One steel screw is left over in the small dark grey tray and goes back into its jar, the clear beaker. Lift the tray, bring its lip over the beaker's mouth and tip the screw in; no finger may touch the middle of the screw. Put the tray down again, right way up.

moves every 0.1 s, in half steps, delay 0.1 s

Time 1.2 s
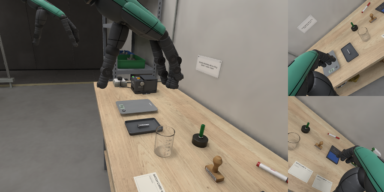C521 R498519321501600500595499532096t515488623i521606624m504606625r487607622l472604602e472504234 L427513397499600500405500467096t515512623i521394624m504394625r487393622l472396602e327500392

hold
Lt500501499i500498499
Lt500508497i500491496m500495498r500498499
Lt499515492i500484491m500490494r500492495l499495497
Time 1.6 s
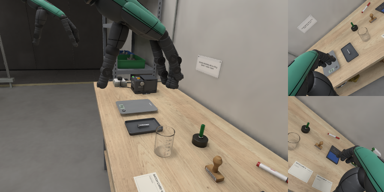C521 R498519321501600500595499532096t515488623i521606624m504606625r487607622l472604602e472504234 L427513397499600500405500467096t515512623i521394624m504394625r487393622l472396602e327500392

Lt501520487i500478485m500481487r500485490l499489492
Lt502517486m500481486r500483488l498482484
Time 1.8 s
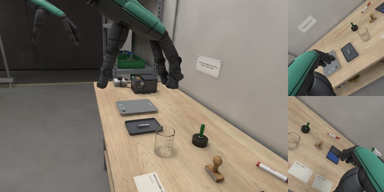C521 R498519321501600500595499532096t515488623i521606624m504606625r487607622l472604602e472504234 L427513397500600500405500467096t515519620i521389622m504389623r487391620l472395602e327500392

Lt500510491i500490490l499487487
Lt499506494i500495494m500493494r500492494
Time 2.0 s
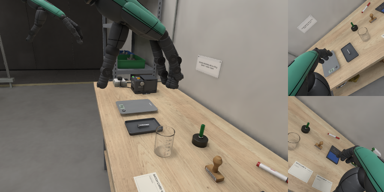C521 R498519321501600500595499532096t515488623i521606624m504606625r487607622l472604602e472504234 L427513397500600500405500467096t516531612i521375613m504376614r487379613l471385594e327500392

Lr500494495l499496495
Ll499497496
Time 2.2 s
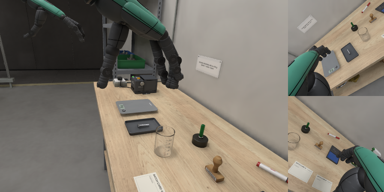C521 R498519321501600500595499532096t515488623i521606624m504606625r487607622l472604602e472504234 L427513397500600500405500467096t515536607i521371608m504371609r487374608l471380589e327500392

L501500501l499495494
L505500509496496498500l499497496
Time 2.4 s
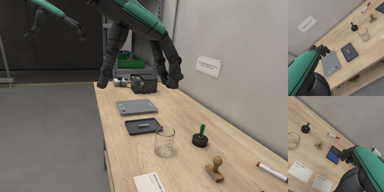C521 R498519321501600500595499532096t515488623i521606624m504606625r487607622l472604602e472504234 L427513397500600500405500467096t515536607i521370607m504369608r487370605l470378587e327500392

L513504521492490497500l499497496e511514512
L522508534488484495500e522524521
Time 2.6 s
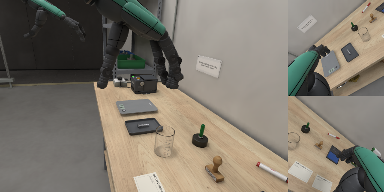C521 R498519321501600500595499532096t515488623i521606624m504606625r487607622l472604602e472504234 L428513398500600499406500466096t515536606i521370607m504369608r487369605l470376585e328500392

L532514547482476492500e528532526
L541524560478470490500e540538529
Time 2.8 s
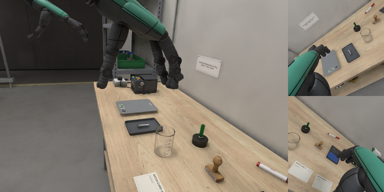C521 R498519321501600500595499532096t515488623i521606624m504606625r487607622l472604602e472504234 L431514402503600493409500460096t515536606i521370607m504369608r487369605l469375583e331504396

L552536569475464493500e548544532
L563552576472458496500e563548534
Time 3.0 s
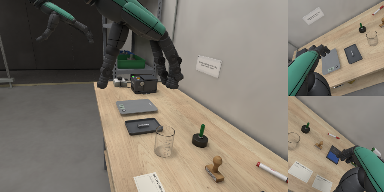C521 R498519321501600500595499532096t515488623i521606624m504606625r487607622l472604602e472504234 L434516406506599487412499452096t515536606i521370607m504369608r487369605l469375583e334507397

L572568577469452498500e572552532
L583588574469450501500e582560528
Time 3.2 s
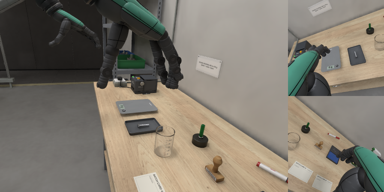C521 R498519321501600500595499532096t515488623i521606624m504606625r487607622l472604602e472504234 L442523416511596476423493437096t515536606i521370607m504369608r487369605l469375583e344514403

L590604567471446504500e592558525
L596618556474444510500e603552515
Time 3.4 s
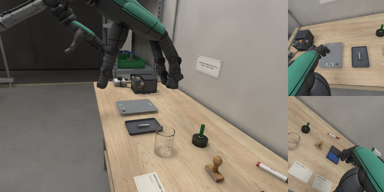C521 R498519321501600500595499532096t515488623i521606624m504606625r487607622l472604602e472504234 L448530421515594469432487428096t515536606i521370607m504369608r487369605l469375583e349518404

L600628542479444513500
L599634526486444518500
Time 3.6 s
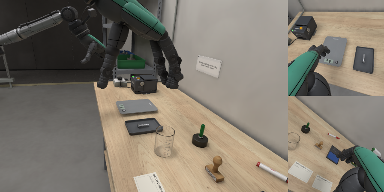C521 R498519321501600500595499532096t515488623i521606624m504606625r487607622l472604602e472504234 L458542427518591462448476418096t515536606i521370607m504369608r487369605l469375583e359523406

L596636511493446519500e613542485
L591628499503448519500
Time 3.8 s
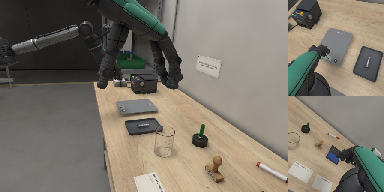C521 R498519321501600500595499532096t515488623i521606624m504606625r487607622l472604602e472504234 L468556430520590460467468411096t515536606i521370607m504369608r487369605l469375583e371529406

L583614490512452519500
L575600481519456518500
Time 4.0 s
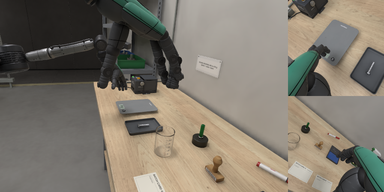C521 R499519321501600500595499532096t515488623i521606624m504606625r487607622l472604602e472504234 L478569431520591464486466407096t515536606i521370607m504369608r487369605l469375583e383532403

L566580478526460514500e596518454
L561562478529466509500e586510452
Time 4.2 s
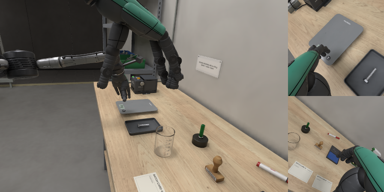C521 R498519321501600500595499532096t515488623i521606624m504606625r487607622l472604602e472504234 L486580430519594472503471404096t515536606i521370607m504369608r487369605l469375583e394536399

R499498499 L554542479531470504500e576506450
L545526478531476504500e565506450
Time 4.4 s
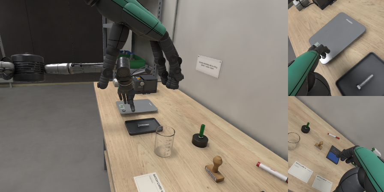C521 R499519321501600500595499532096t515488623i521606624m504606625r487607622l472604602e472504234 L492587428518597484516481403096t515536606i521370607m504369608r487369605l469375583e403537394

L536514481528482501500e553504457
L529506485526486499500e541502465
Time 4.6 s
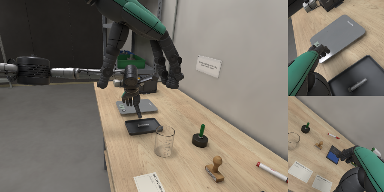C521 R498519321501600500595499532096t515488623i521606624m504606625r487607622l472604602e472504234 L498591426517599499526494404096t515536606i521370607m504369608r487369605l469375583e413538386

L523498490520490498500
L515498492514494498500
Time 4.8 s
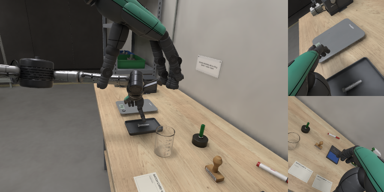C521 R498519321501600500595499532096t515488623i521606624m504606625r487607622l472604602e472504234 L500591425517598506530501404096t515536606i521370607m504369608r487369605l469375583e415538385

L507500496507496499500
L501500499
